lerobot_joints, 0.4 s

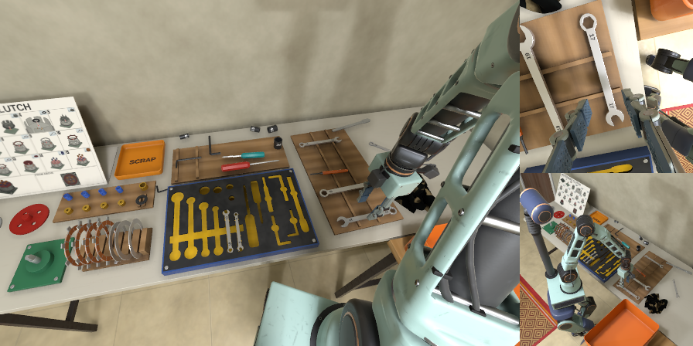R joints -6 20 -15 128 9 33 44, 394 -49 98, 0 0 -100, -86 -51 0, 48. Torso joints 352. Base. Camera -9 157 680, 58 18 -80, 30 -96 0
{"j1.pos": -6.0, "j2.pos": 20.0, "j3.pos": -15.1, "j4.pos": 128.2, "j5.pos": 9.0, "j6.pos": 32.9, "j7.pos": 43.8, "grip.pos": 35, "t1.pos": 352.1, "forward.pos": 0.0, "left.pos": 0.0, "turn_left.pos": 0.0}

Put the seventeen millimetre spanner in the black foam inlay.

{"j1.pos": -2.2, "j2.pos": 25.3, "j3.pos": -13.4, "j4.pos": 127.1, "j5.pos": 11.7, "j6.pos": 28.7, "j7.pos": 39.7, "grip.pos": 19, "t1.pos": 352.1, "forward.pos": 0.0, "left.pos": 0.0, "turn_left.pos": 0.0}
